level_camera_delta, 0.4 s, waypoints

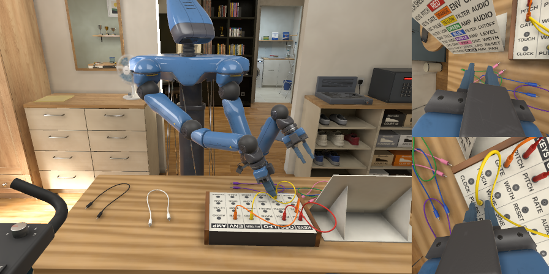R 272 582 934, 47 87 -13, -26 0 -97, 21. L 424 467 1005, 47 73 -50, -80 59 12, 28. Base. Camera 1469, 0 35 94, 100 -1 0

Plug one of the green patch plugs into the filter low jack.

R460416512500500500500 L500500500 B500500500
